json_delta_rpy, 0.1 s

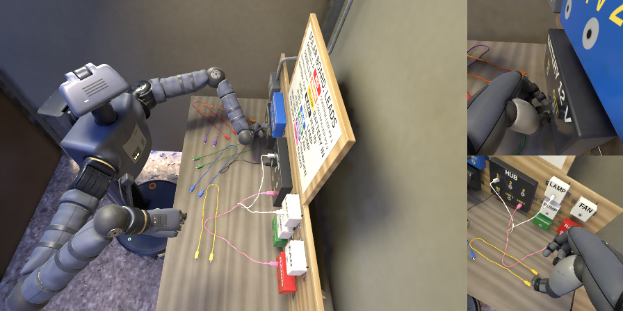R 383 -286 363, -7 25 -97, 96 26 0, 24, tips 15 20 125, 15 74 125, 6 43 74, -10 40 66, -22 39 59. L 629 359 64, 62 25 -75, 38 -92 0, 0, tips 11 -40 122, 15 -62 126, 7 -45 63, -10 -43 55, -22 -42 51. Base. Camera 586 -519 1116, -7 56 -83, 98 20 5

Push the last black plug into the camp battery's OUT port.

{"left": {"position": {"x": 1.7, "y": 0.0, "z": 0.9}}}
